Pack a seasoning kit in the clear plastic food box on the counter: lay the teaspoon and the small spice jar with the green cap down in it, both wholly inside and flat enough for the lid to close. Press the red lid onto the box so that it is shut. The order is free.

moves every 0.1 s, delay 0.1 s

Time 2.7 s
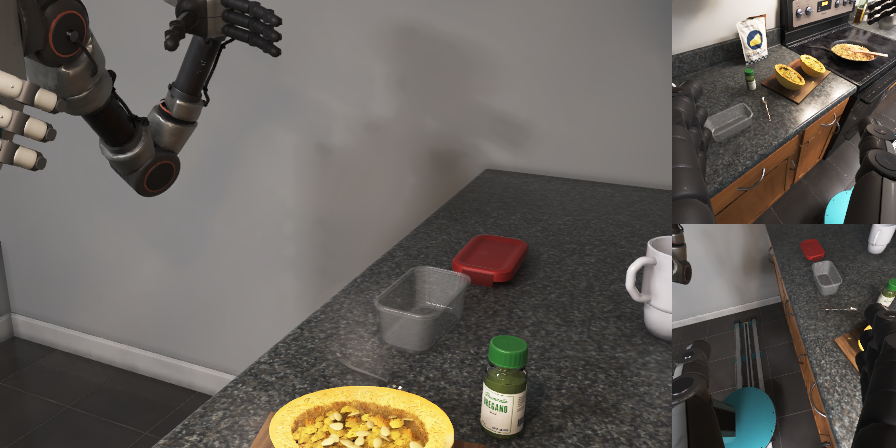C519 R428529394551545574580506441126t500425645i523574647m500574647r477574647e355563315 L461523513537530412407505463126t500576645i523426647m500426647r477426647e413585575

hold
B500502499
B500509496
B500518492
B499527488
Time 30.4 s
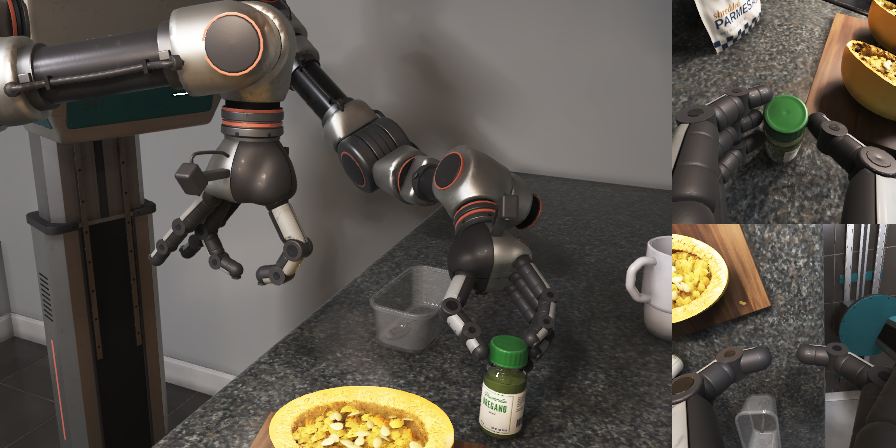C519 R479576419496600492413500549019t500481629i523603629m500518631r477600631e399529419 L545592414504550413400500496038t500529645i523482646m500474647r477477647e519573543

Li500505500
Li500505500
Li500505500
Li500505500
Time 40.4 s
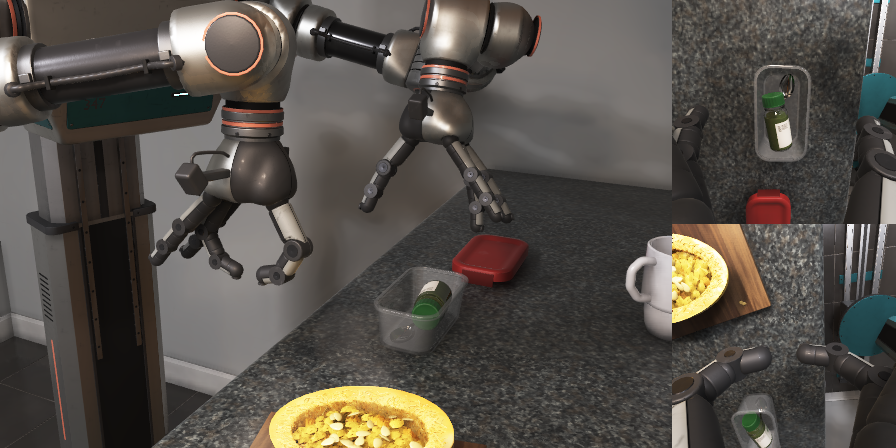C519 R479576419496600492413500549019t500481629i523603629m500518631r477600631e399529419 L528571463484595474413500550126t500574645i523398630m500427647r477398630e547539558

L509503516498499501500t500494502i500502502m500511503r500502502
L515505525497499502500t500498500i500499499m500503500r500499500
L520506533497499502500t500495502i500501501m500507502r500501501
L523506538497499501500t500501499i500499499m500496498r500499499
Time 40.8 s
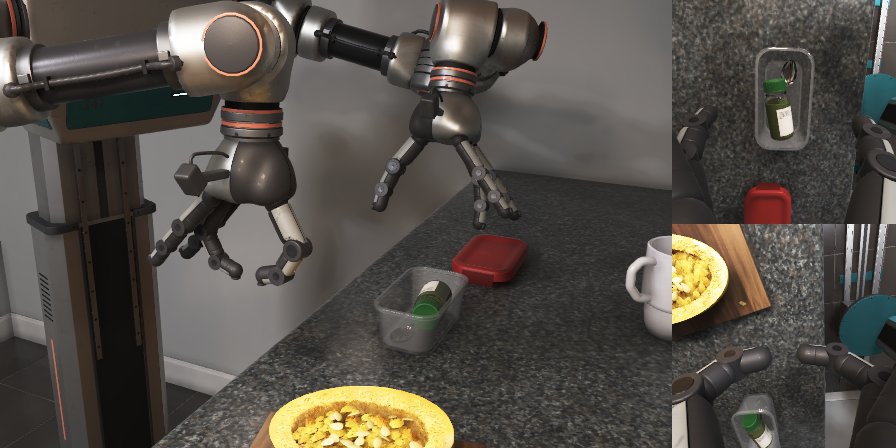C519 R479576419496600492413500549019t500481629i523603629m500518631r477600631e399529419 L534573473483594470412500548118t500570646i523399631m500434648r477398630e550542570

L524507541496498502500t500498500i500499499m500502500e506511548
L525508542496498502500t500492502i500501501m500512502r500501501
L525508542496499502500t500500499i500498498m500500499r500498498
L525507541497499502500t500503498m500494498
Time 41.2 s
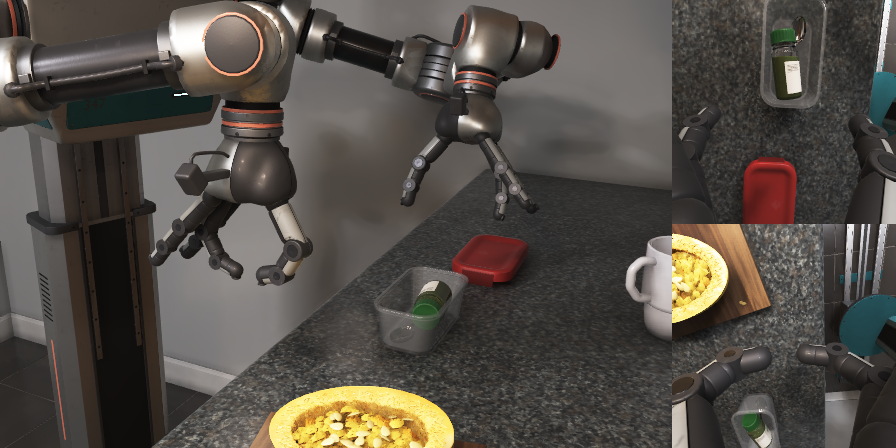C519 R479576419496600492413500549019t500481629i523603629m500518631r477600631e399529419 L545576491482591463411501546108t500566647i523400631m500440649r477400631e553545592

L525508541497498502500
L525508541496498502500t500503499i500497497r500497497
L524508541496498502500
L522507538497499502500
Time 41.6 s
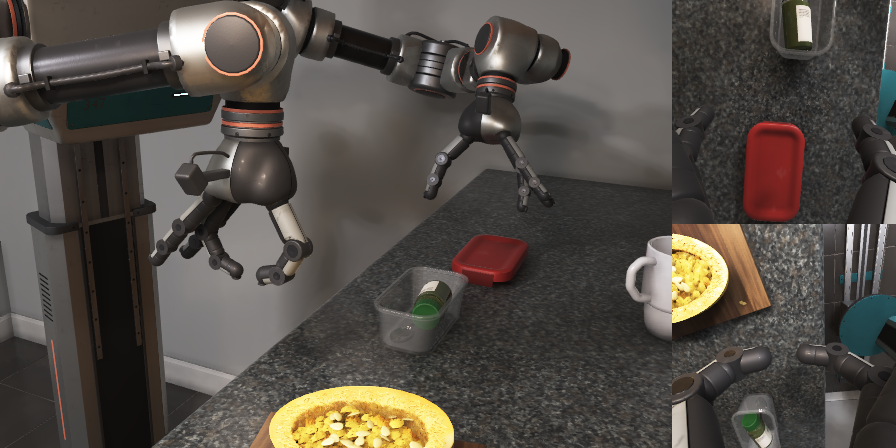C519 R479576419496600492413500549019t500481629i523603629m500518631r477600631e399529419 L556580509480588458410501544122t500571645i523400631m500431647r477400631e551545613

L520506533497499501500
L518505528497499501500
L515504524498499501500
L512504519499499501500
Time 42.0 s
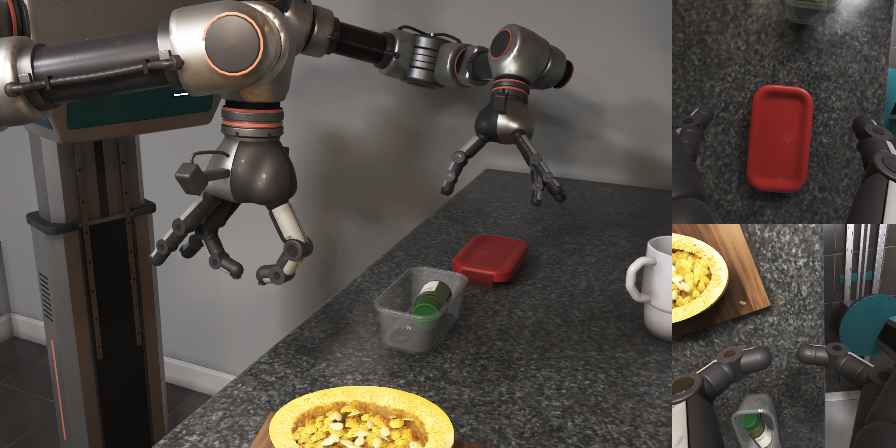C519 R479576419496600492413500549019t500481629i523603629m500518631r477600631e399529419 L564582522479586454409501543122t500571645i523400631m500431647r477400631e548542626

L509503515499499501500
L505502508
hold
hold
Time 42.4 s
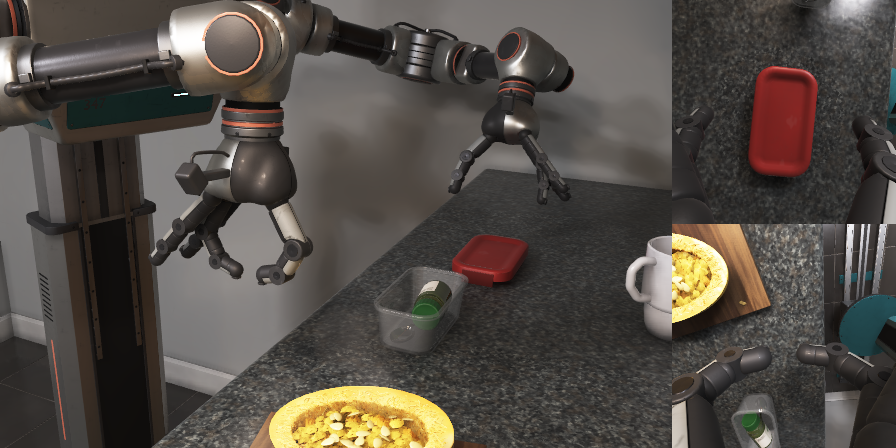C519 R479576419496600492413500549019t500481629i523603629m500518631r477600631e399529419 L567582526479586453409501542122t500571645i523400631m500431647r477400631e547541629

hold
hold
L500509501t500497501i500498498m500503501r500498498
L500519502500501500500t500493501i500500499m500509502r500500499
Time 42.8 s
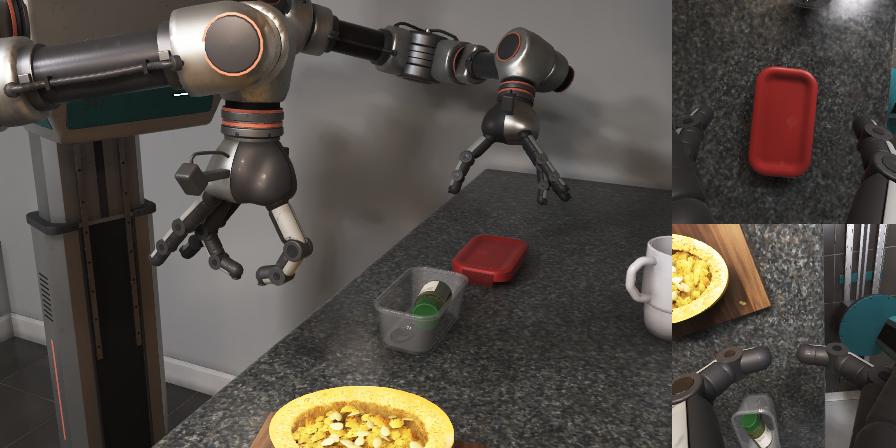C519 R479576419496600492413500549019t500481629i523603629m500518631r477600631e399529419 L567584526479586453409501542121t500570645i523400631m500431647r477400631e547542629

L500529502t500499500i500498498m500501500r500498498
L501535502500501500500t500495501i500498498m500506501r500498498
L501535502500501500500t500501499i500496496m500498498r500496496
L501531502500501500500t500499500m500502500
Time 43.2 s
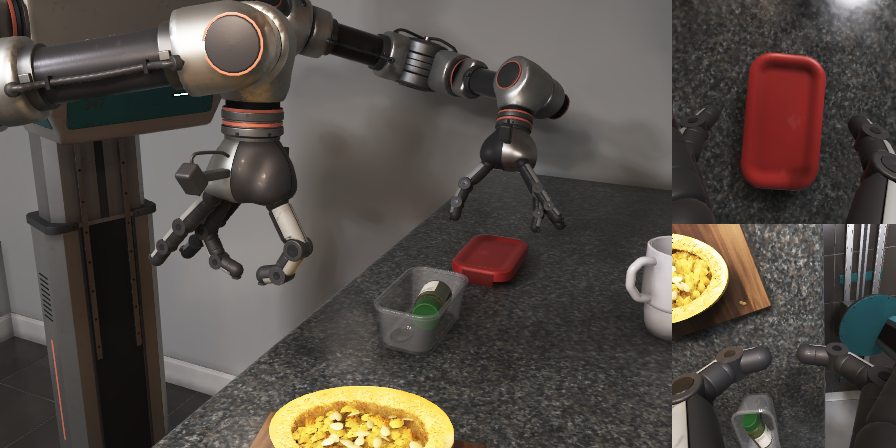C519 R479576419496600492413500549019t500481629i523603629m500518631r477600631e399529419 L567598526478586453410500543111t500566646i523402633m500437648r477402633e546546629

L500527501t500493501i500498498m500510501r500498498
L500524501t500498500i500496496m500499500r500495496
L500519500500500499500t500496500i500496497m500505500r500496497
L500514500t500501499i500495495m500496499r500495496
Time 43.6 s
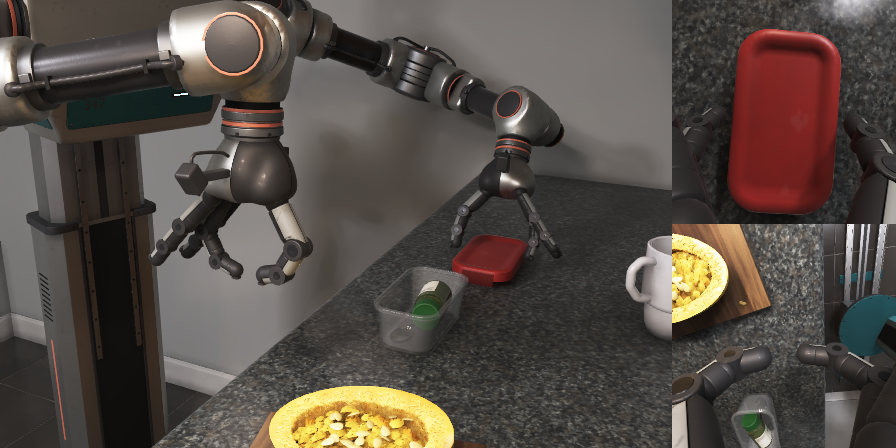C519 R479576419496600492413500549019t500481629i523603629m500518631r477600631e399529419 L567608527478586453410501544105t500563646i523402633m500440648r477400632e545550628

L500507500t500498500i500496496m500504500r500498498
Lt500502499i500497497m500496499r500498498
Lt500501499m500497499
Lr500497497
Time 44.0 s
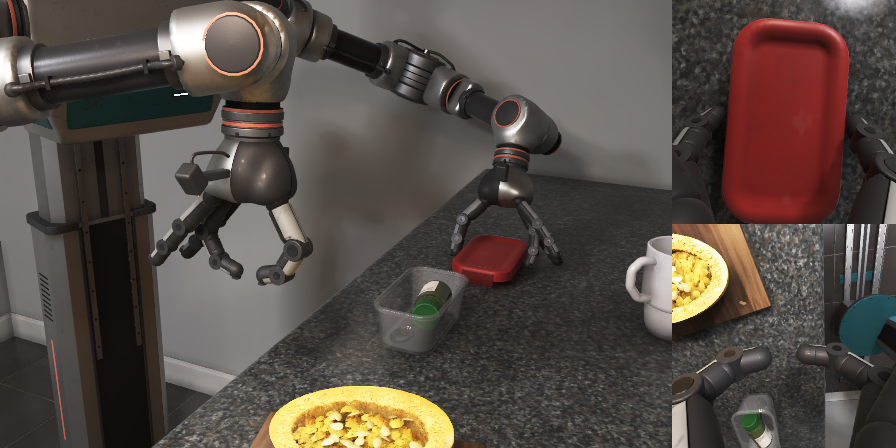C519 R479576419496600492413500549019t500481629i523603629m500518631r477600631e399529419 L567610527478586453410501544105t500563646i523398629m500440647r477400631e544551628

Lt500497499m500501499r500498498
Lt500494500m500504500
Lm500504500
Lm500505500
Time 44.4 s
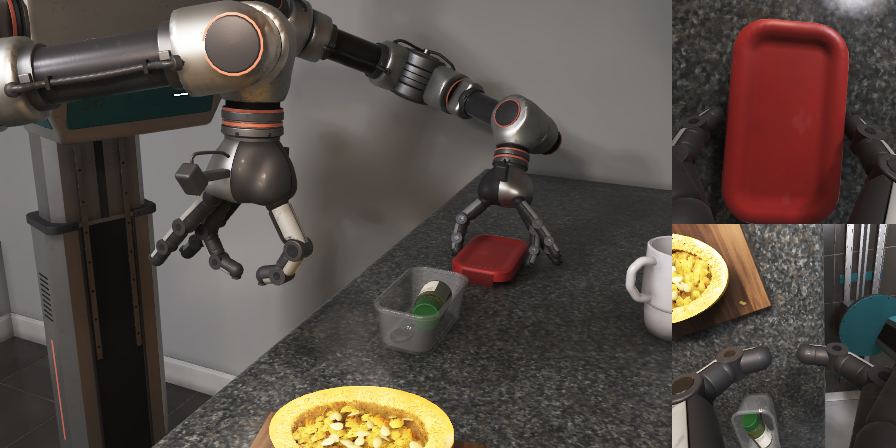C519 R479576419496600492413500549019t500481629i523603629m500518631r477600631e399529419 L567610527478586453410501544100t500559645i523397629m500441647r477400632e544551628

Lt500498500m500505500
Lt500498500m500505500
Lt500497500m500505500
Lt500498501i500500501m500505501
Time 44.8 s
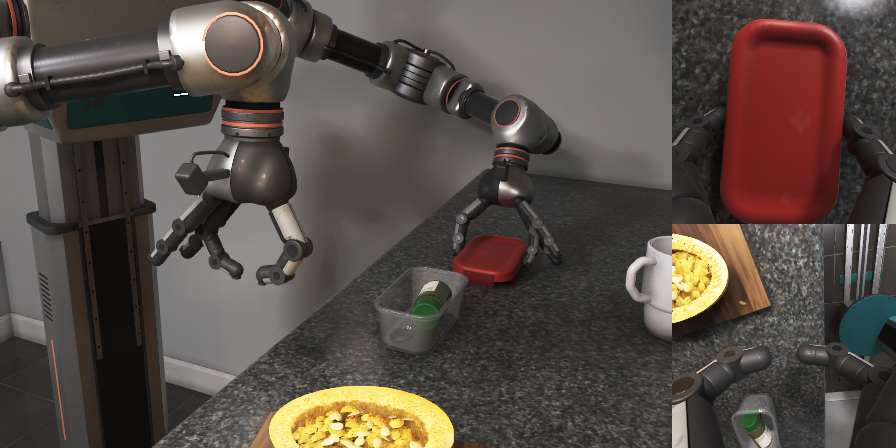C519 R479576419496600492413500549019t500481629i523603629m500518631r477600631e399529419 L567610527478586453410501544095t500558645i523397629m500445646r477400632e544551628

Lt500492501i500504504m500515501r500500499
Lt500485501i500506505m500524500r500503503
Lt500484501i500508506m500524499r500506504
Lt500482500i500507505m500525498r500506504
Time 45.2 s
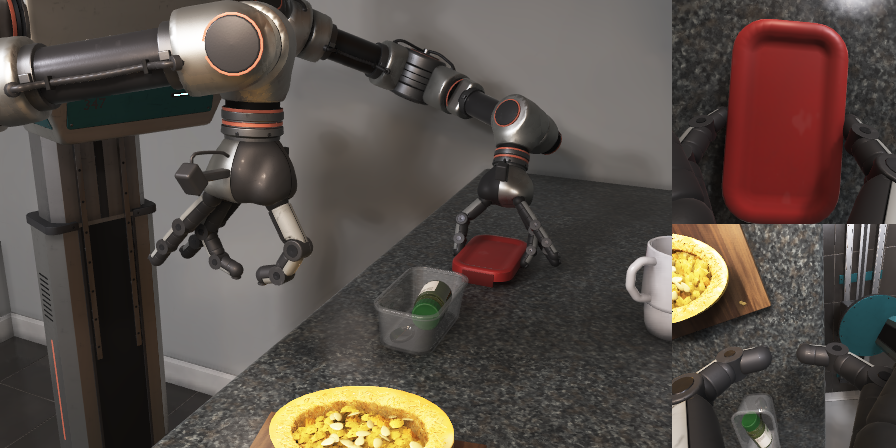C519 R479576419496600492413500549019t500481629i523603629m500518631r477600631e399529419 L567610527478586453410501544092t500557645i523403634m500448647r477404635e544551628

Lt500482500i500507505m500525498r500506504
Li500507504r500507504
Li500507504m500526498r500507504
L500499500i500507504r500507504
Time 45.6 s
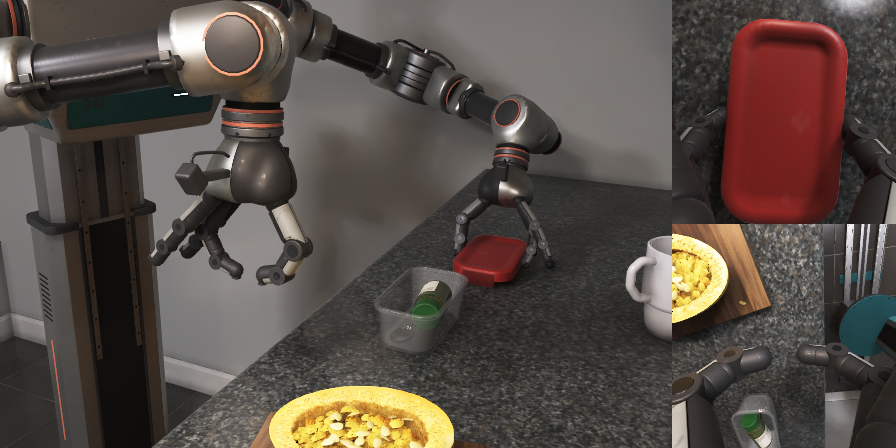C519 R479576419496600492413500549019t500481629i523603629m500518631r477600631e399529419 L567610527478586453410501544091t500556645i523412639m500447647r477413640e544551628

L500493500i500507504r500507504
L499485499i500506503r500507504
L495479492500500501500i500506503
L491475482
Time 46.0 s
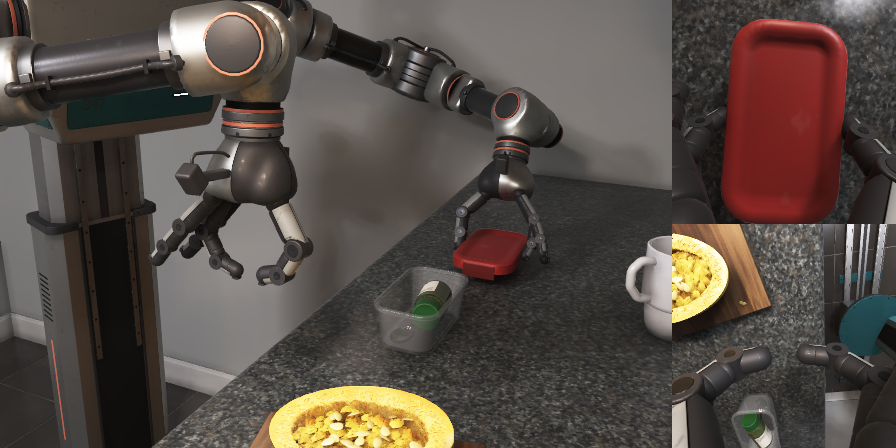C519 R479576419496600492413500549019t500481629i523603629m500518631r477600631e399529419 L566604525478586453410501544091t500556645i523419643m500447647r477420645e545549628

L485474472500501502500
L482474464500501503500
L480474461
L479475461500500502500
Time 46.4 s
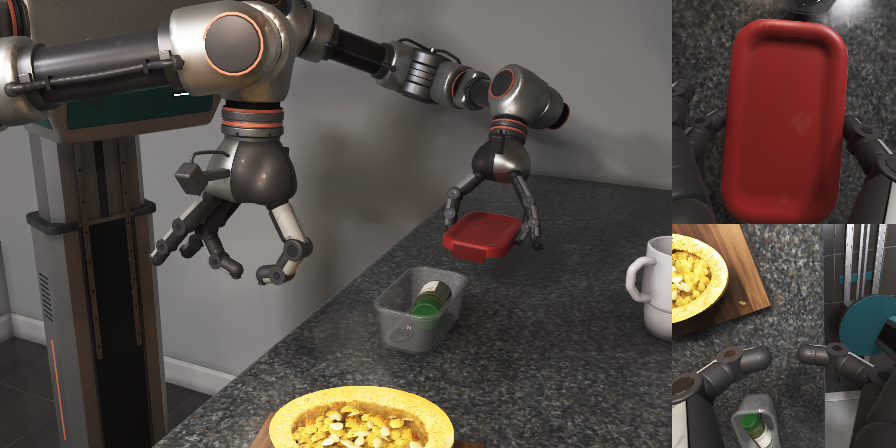C519 R479576419496600492413500549019t500481629i523603629m500518631r477600631e399529419 L559593511475585454411498545092t500556645i523421644m500447647r477421645e548550617

L478479460499500503500
L478484459499500503500
L479488461
L481490465500500502500
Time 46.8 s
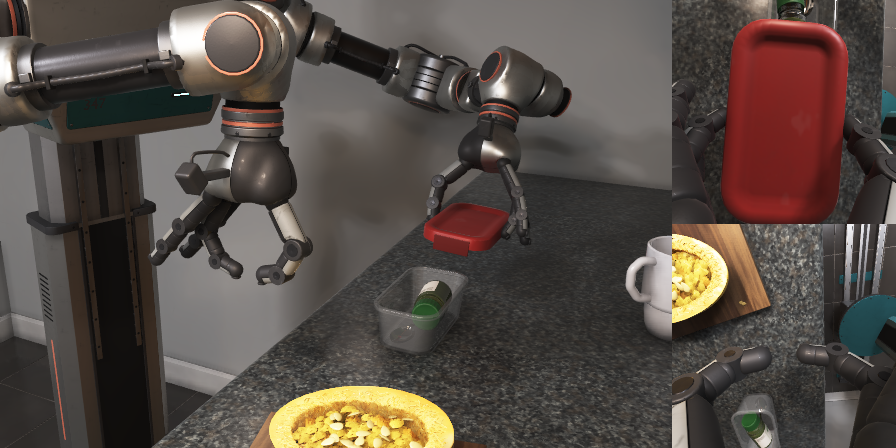C519 R479576419496600492413500549019t500481629i523603629m500518631r477600631e399529419 L549586494472584453411495545092t500556645i523421644m500447647r477421645e550552601

L484492470
L486495475499500502500
L489496480
L492497486
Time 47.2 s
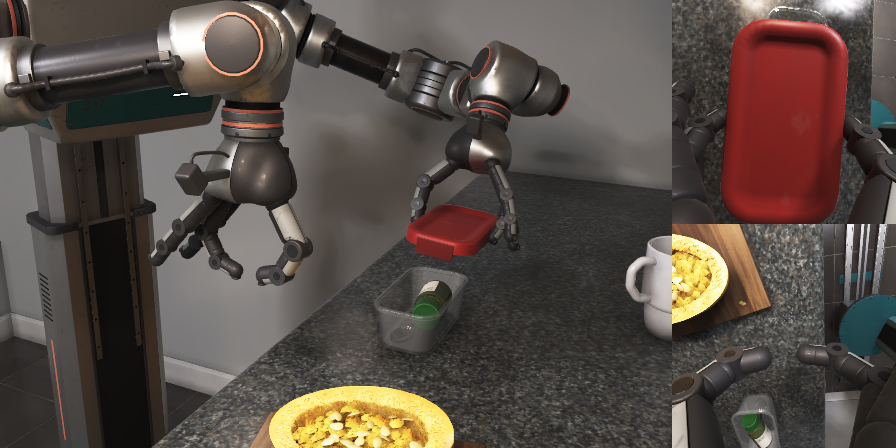C519 R479576419496600492413500549019t500481629i523603629m500518631r477600631e399529419 L543583484469583453411492545092t500556645i523421644m500447647r477421645e550553592

L496498492
hold
hold
hold
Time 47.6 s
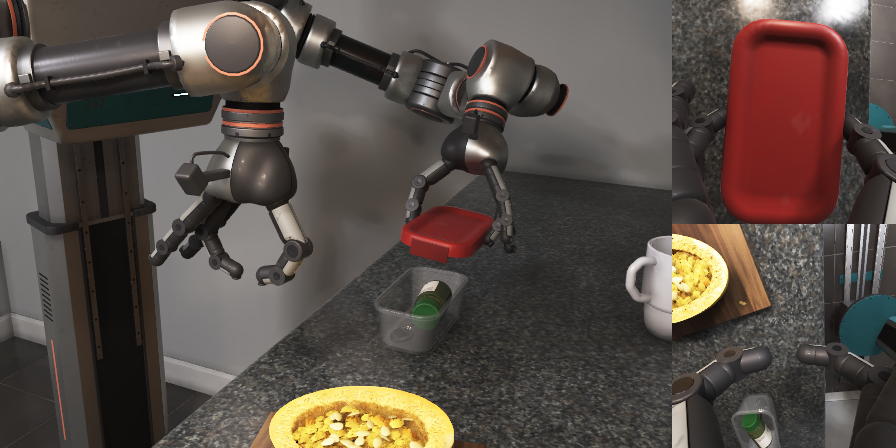C519 R479576419496600492413500549019t500481629i523603629m500518631r477600631e399529419 L541582481469583453411493545092t500556645i523421644m500447647r477421645e550553588

L496506493500500502500
L492512485500500504500
L489516479500500505500
L488518478500500504500
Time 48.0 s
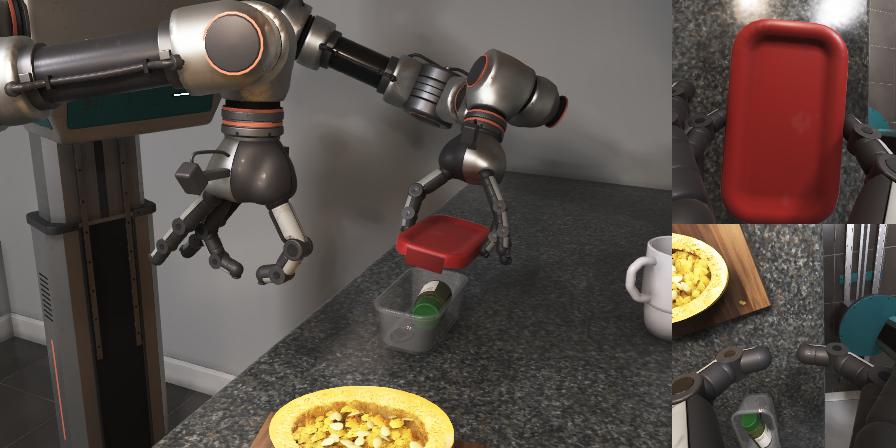C519 R479576419496600492413500549019t500481629i523603629m500518631r477600631e399529419 L538587475465581453411488545092t500556645i523421644m500447647r477421645e548556583

L490518483500500503500
L493517489500500502500
L495514494
L494511495
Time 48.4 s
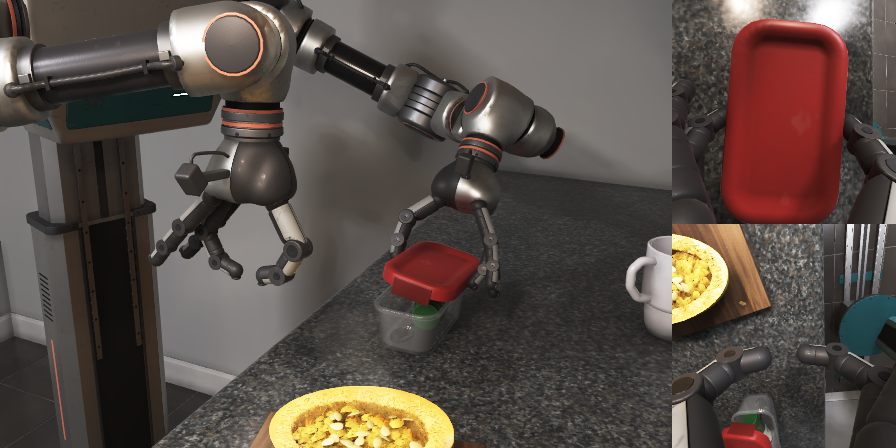C519 R479576419496600492413500549019t500481629i523603629m500518631r477600631e399529419 L534594470462580453412485545092t500556645i523421644m500447647r477421645e545560578

L493507494501500499500
L492504494502500498500
L493502497503499497500
L494502499504499497500
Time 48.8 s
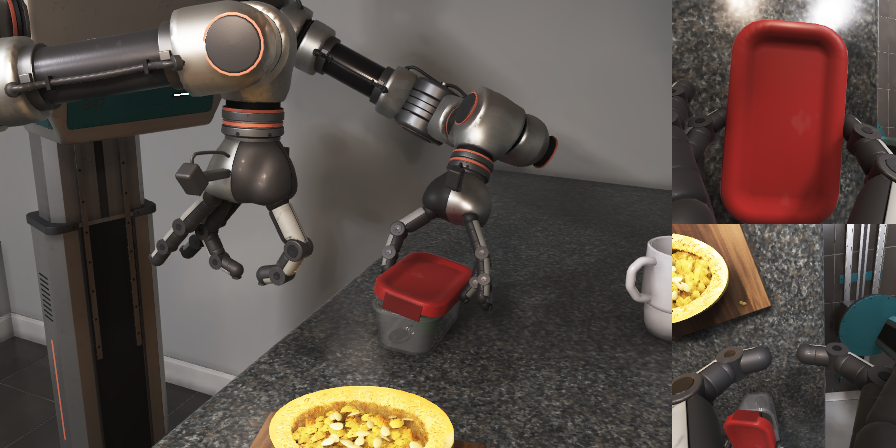C519 R479576419496600492413500549019t500481629i523603629m500518631r477600631e399529419 L531597468465582455411486544092t500556645i523421644m500447647r477421645e545560576

L495502501503500497500
L496503501502500496500
L497503501501500496500
L498502501499501495500
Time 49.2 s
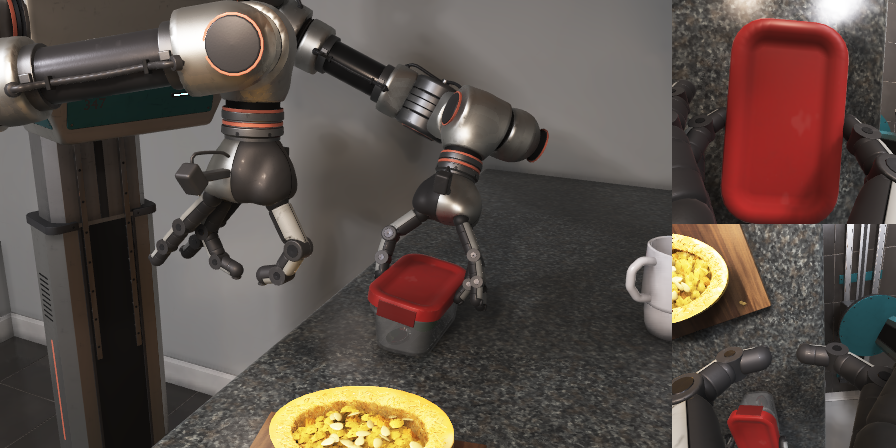C519 R479576419496600492413500549019t500481629i523603629m500518631r477600631e399529419 L530598468470585458411490543092t500556645i523421644m500447647r477421645e545559575

L499502501498501495500
L499503501497500495500
L499503501497500495500
L499502500498500496500
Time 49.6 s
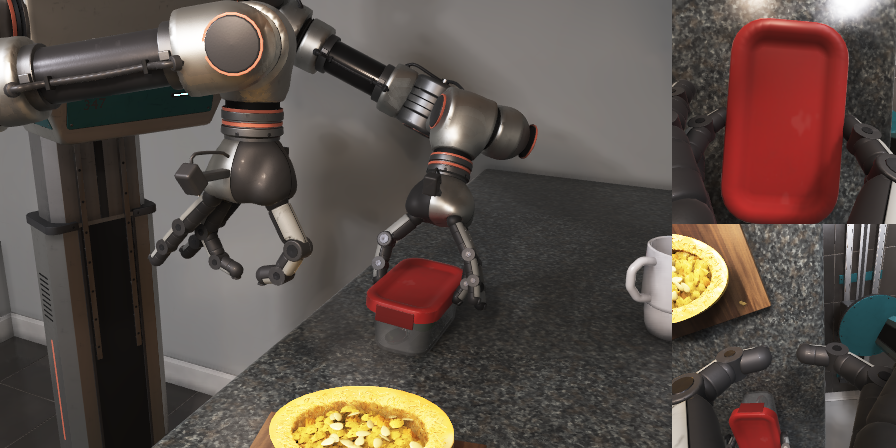C519 R479576419496600492413500549019t500481629i523603629m500518631r477600631e399529419 L529599468476586454410498544092t500556645i523421644m500447647r477421645e546559577

L500501500499500498500
hold
hold
Lt500487501i500501501m500520500
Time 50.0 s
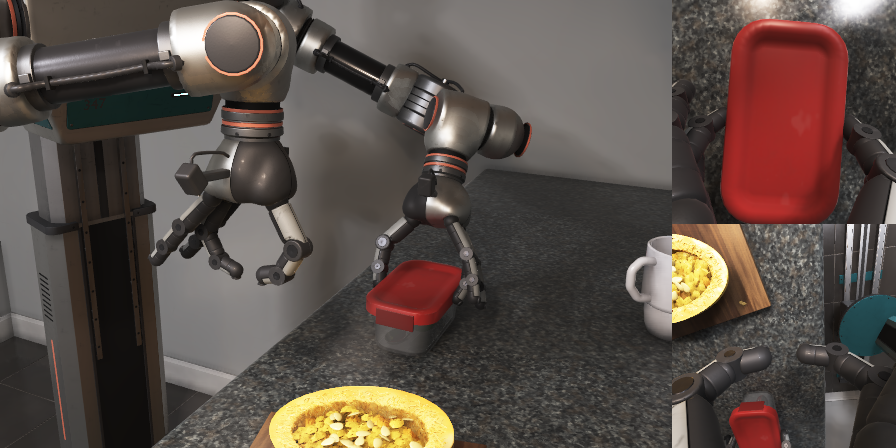C519 R479576419496600492413500549019t500481629i523603629m500518631r477600631e399529419 L529599468478586454410501544092t500557645i523421644m500447647r477421645e546559577

Lt500496500i500501500m500507500
Lt500501500i500500499m500499500
Lt500501500i500499500m500499500
Lt500502500i500499500m500499500
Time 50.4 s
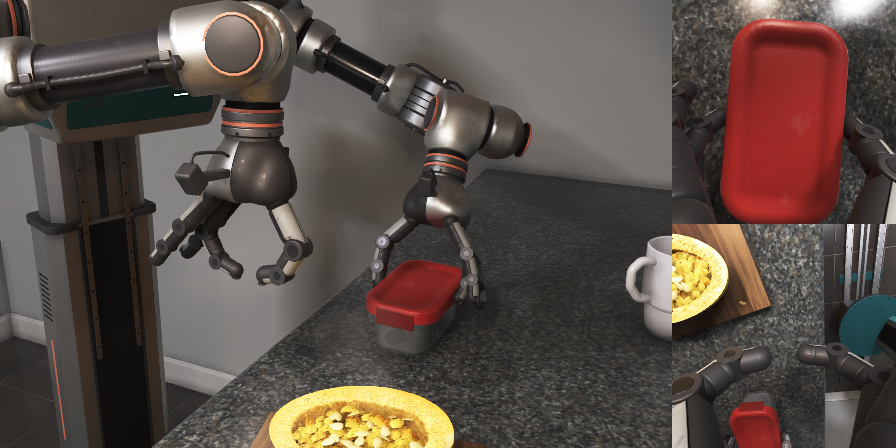C519 R479576419496600492413500549019t500481629i523603629m500518631r477600631e399529419 L529599468477586454410500544095t500558645i523421644m500445646r477421645e546559577

Lm500498500
Lt500502500
L500494501
L500489501i500491495m500496500r500491495
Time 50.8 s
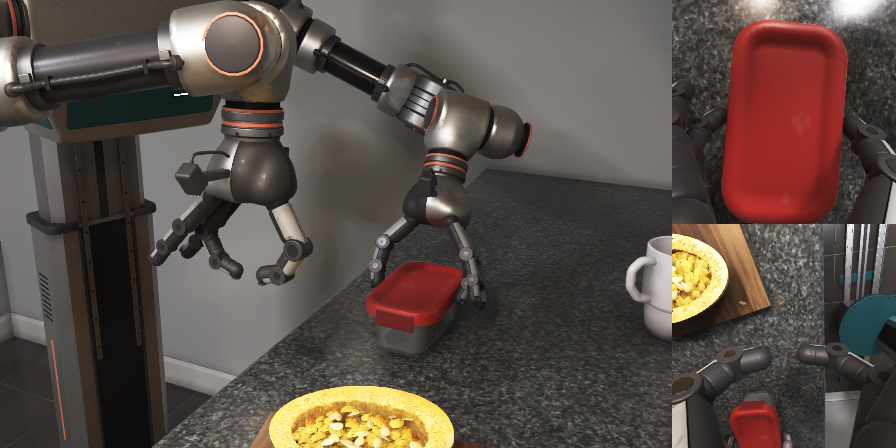C519 R479576419496600492413500549019t500481629i523603629m500518631r477600631e399529419 L529598468477586454410500544099t500560645i523421645m500444647r477421645e546559578

L500487501i500486492r500486492
L500488500500501501500i500486492r500483489
L501493500t500501500i500487491r500487491
L500498500i500489492m500499500r500489492
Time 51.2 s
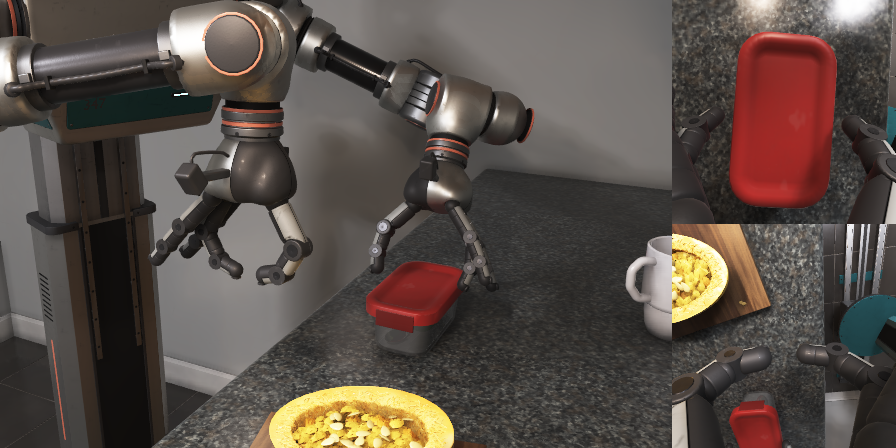C519 R479576419496600492413500549019t500481629i523603629m500518631r477600631e399529419 L530594469476585454411500545103t500561645i523406636m500440647r477405635e547557577

L500500500
Lt500501500i500495496m500503500r500496496
Lt500495500m500509500r500498498
Lt500490500m500512500
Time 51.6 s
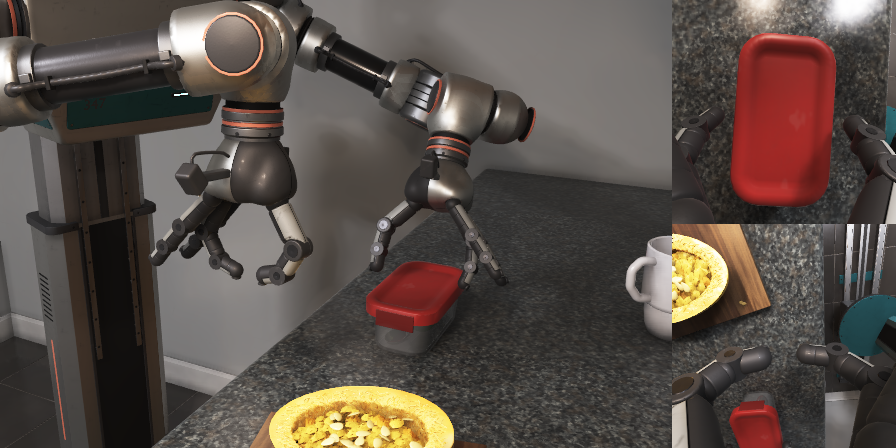C519 R479576419496600492413500549019t500481629i523603629m500518631r477600631e399529419 L530594469476585454411500545101t500562645i523398630m500443647r477399630e547557577

Lt500488500m500512500
Lm500512500
Lt500493500m500512500
Lt500494500m500505500
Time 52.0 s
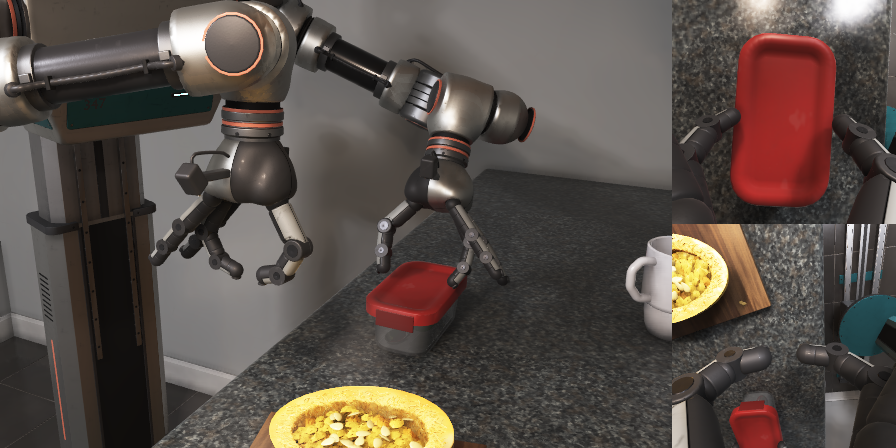C519 R479576419496600492413500549019t500481629i523603629m500518631r477600631e399529419 L530594469476585454411500545075t500551645i523398629m500458647r477397629e547557577

Lt500493500m500505500
Lt500491500
Lt500496500m500501500
Lt500498500i500501500m500508499r500501501
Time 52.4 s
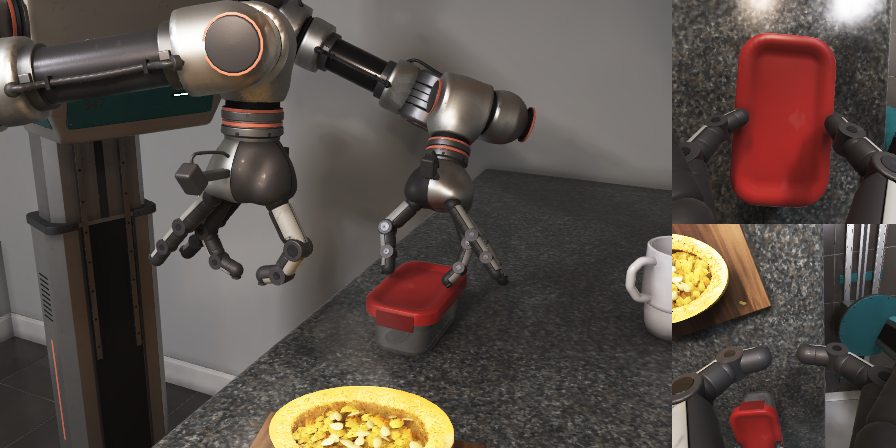C519 R479576419496600492413500549019t500481629i523603629m500518631r477600631e399529419 L530594469476585454411500545064t500544645i523398629m500462647r477397629e547557577

Lt500499500i500500499m500501500r500500501
Lt500498500i500499499m500502500
Lt500491500i500502502m500509499r500503502
Lt500498500i500499500m500498500r500501500
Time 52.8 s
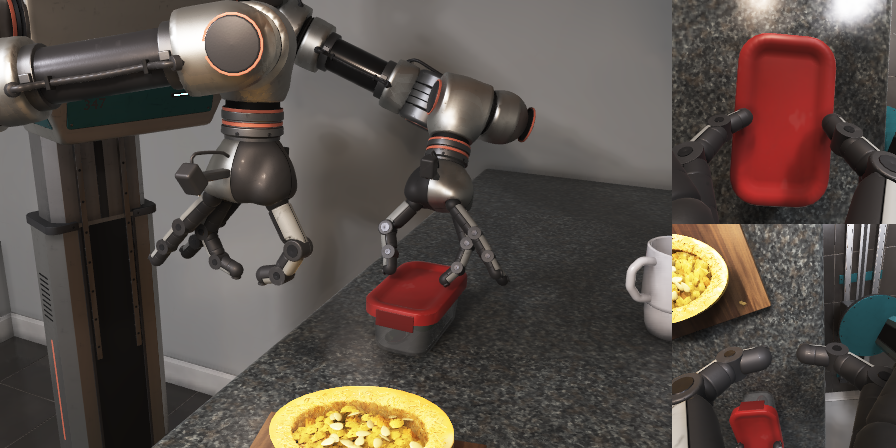C519 R479576419496600492413500549019t500481629i523603629m500518631r477600631e399529419 L530594469476585454411500545057t500541645i523398629m500467646r477399631e547557577

Lt500497500r500497498
Lr500496496
hold
hold
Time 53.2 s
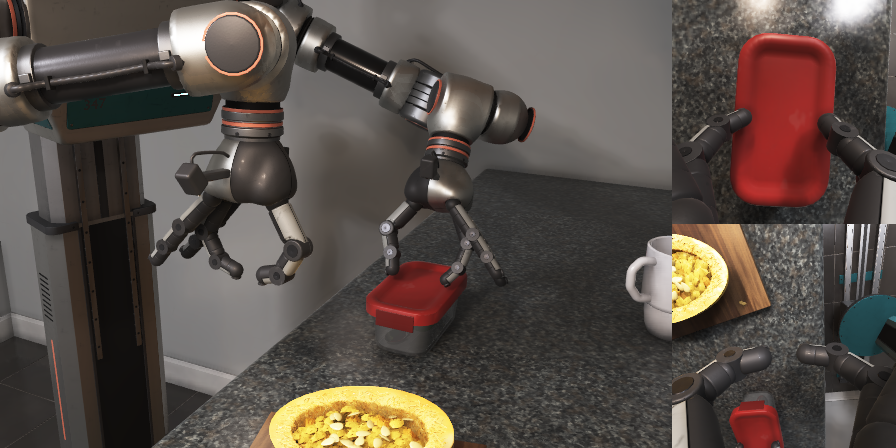C519 R479576419496600492413500549019t500481629i523603629m500518631r477600631e399529419 L530594469476585454411500545057t500539645i523397629m500464646r477399630e547557577

L500503500
L500505499
L500506499
L500506500
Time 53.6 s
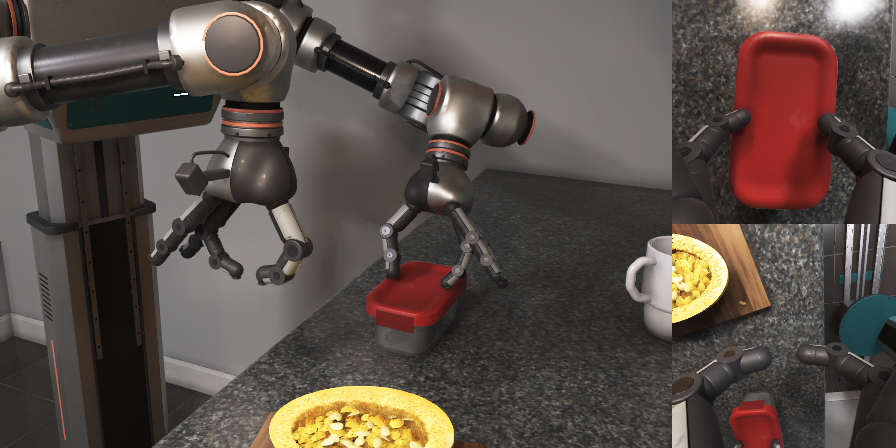C519 R479576419496600492413500549019t500481629i523603629m500518631r477600631e399529419 L529595468476585454411500545058t500539645i523397629m500463646r477398629e546557577

L500508500
L501510500
L501512500m500500501
L501513500
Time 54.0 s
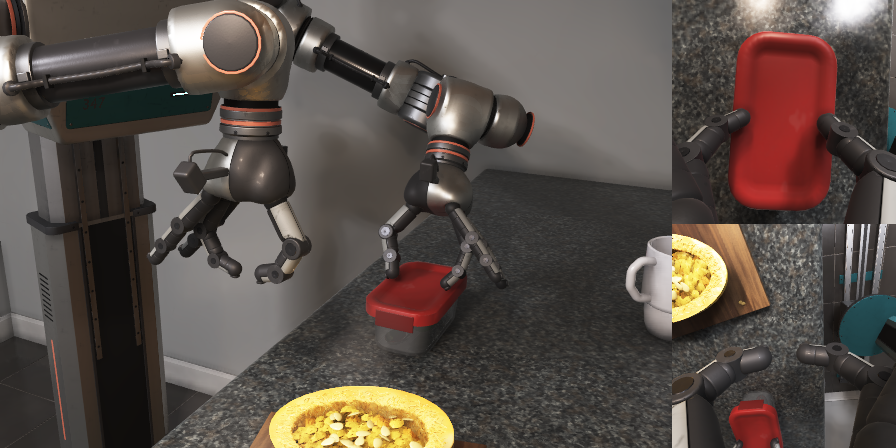C519 R479576419496600492413501549019t500481629i523603629m500518631r477600631e399529419 L529595468476585453411500545058t500538645i523397629m500463646r477398629e546558578

L501513500
L501514499
hold
Lt500500501
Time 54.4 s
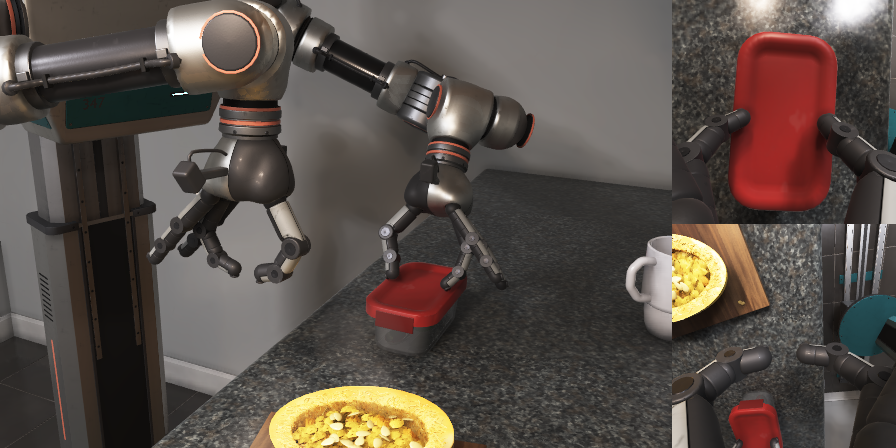C519 R478576419496600492413501549019t500481629i523603629m500518631r477600631e399529419 L529595468476585453411500545058t500539645i523397629m500463646r477398629e546558578

Lm500500502
hold
L500512500
L500504500m500499502
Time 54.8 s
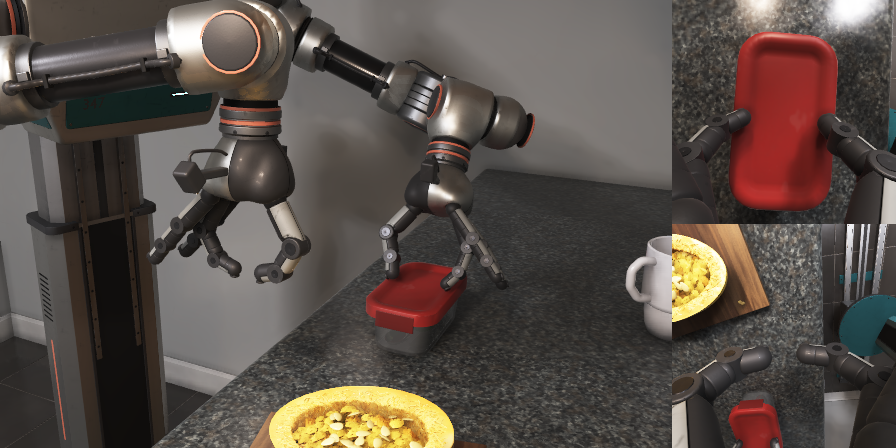C519 R479576419496600492413501549019t500481629i523603629m500518631r477600631e399529419 L529595469476585453411500545058t500539645i523397629m500463646r477398629e546558578

L500494500
L501478502
L500464506t500503500m500498500
L499459515t500508500m500493499
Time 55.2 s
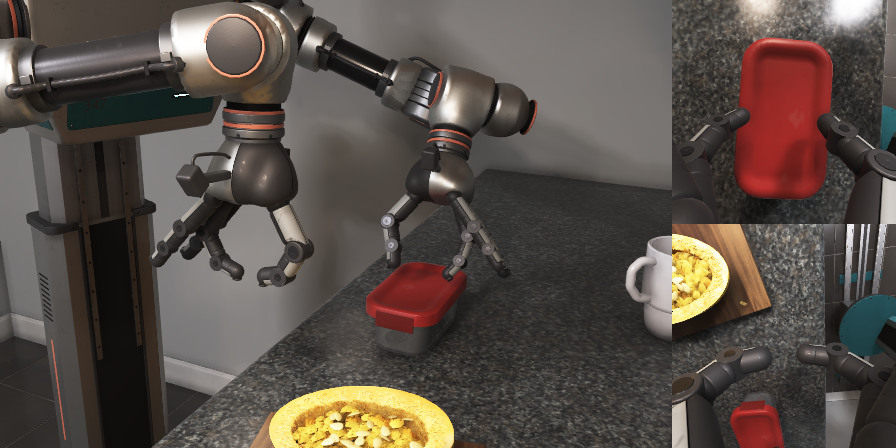C519 R479576418496600492413500549019t500481629i523603629m500518631r477600631e399529419 L530587470476585454411500545059t500539645i523397629m500462648r477398629e548554578

L499460521t500513500m500487499
L500463522t500517500m500483499
L501468521t500515499m500486499
L501473518
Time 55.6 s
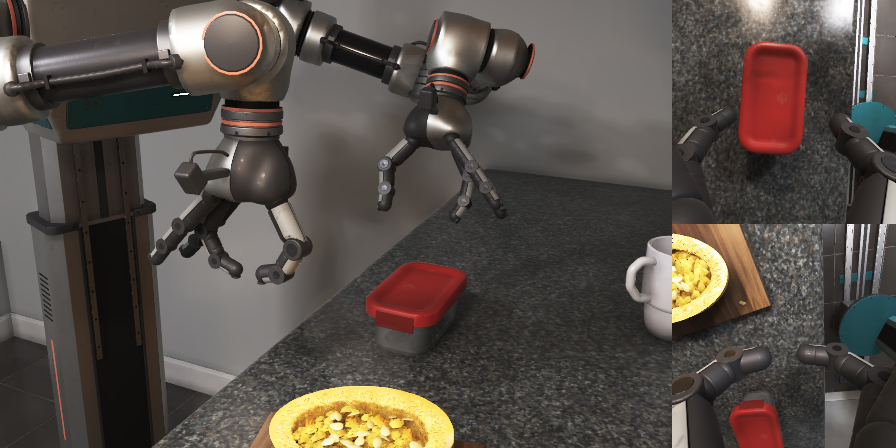C519 R479576419496600492413500549019t500481629i523603629m500518631r477600631e399529419 L530570479477585453411500545090t500554646i523397629m500446647r477398629e552547584

L499476516
L499480513m500498500
L500485510
L501493505
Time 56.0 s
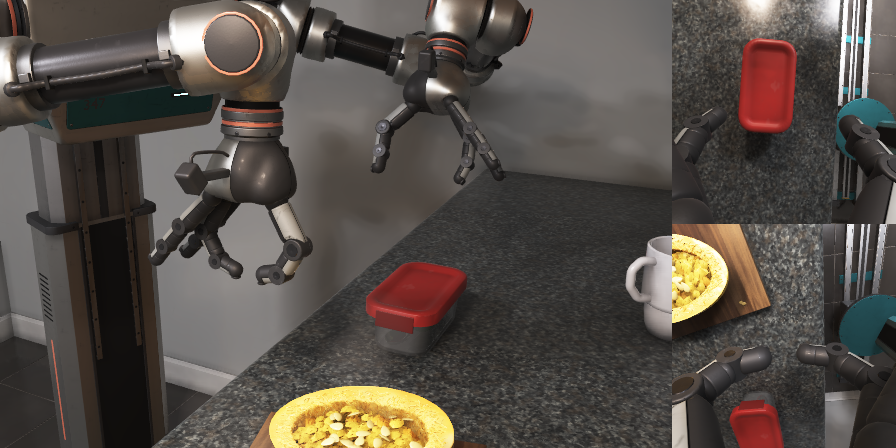C519 R479576419496600492413500549019t500481629i523603629m500518631r477600631e399529419 L530562485477585454411500545099t500559645i523397629m500442647r477398629e553543588

hold
L500500500
hold
hold
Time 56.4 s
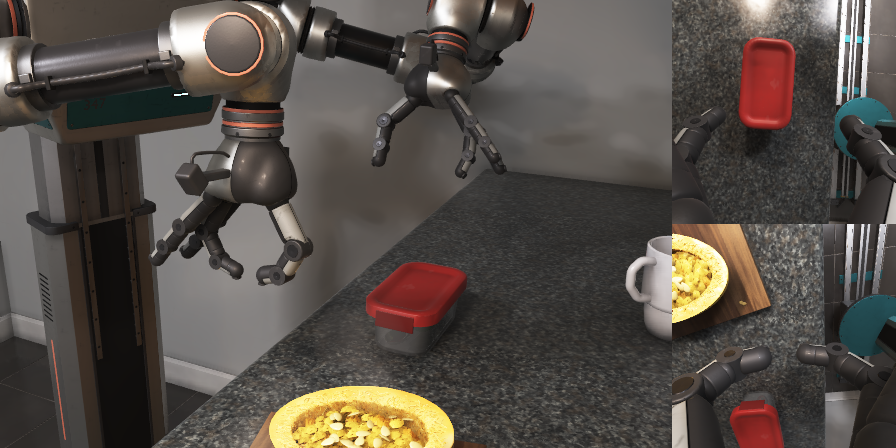C519 R479576419496600492413500549019t500481629i523603629m500518631r477600631e399529419 L530561485476585454411500545100t500559645i523397629m500442647r477398629e553542588

hold
hold
hold
hold
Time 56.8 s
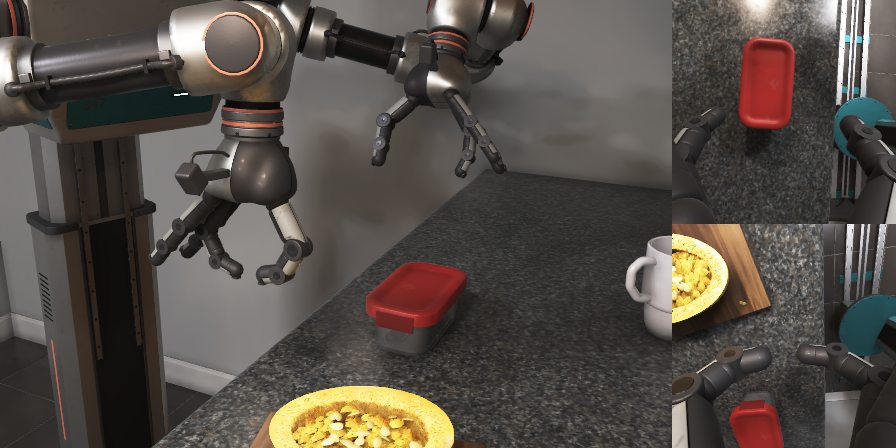C519 R479576419496600492413500549019t500481629i523603629m500518631r477600631e399529419 L530561485476585454411500545100t500559645i523397629m500442647r477398629e553542588

hold
hold
hold
hold
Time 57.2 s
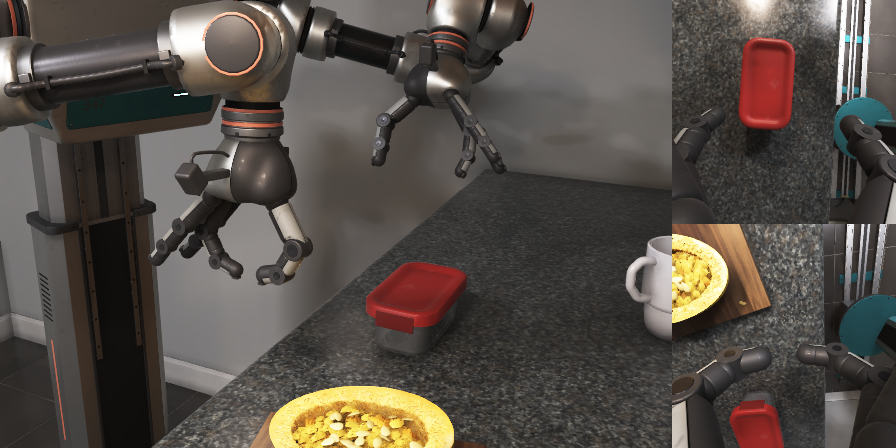C519 R479576419496600492413500549019t500481629i523603629m500518631r477600631e399529419 L530561485476585454411500545100t500559645i523397629m500442647r477398629e553542588

hold
hold
hold
hold
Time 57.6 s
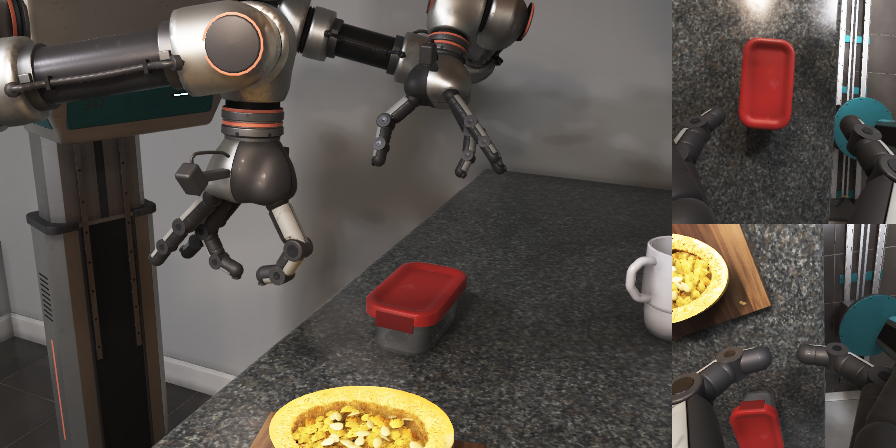C519 R479576419496600492413500549019t500481629i523603629m500518631r477600631e399529419 L530561485476585454411500545100t500559645i523397629m500442647r477398629e553542588

done
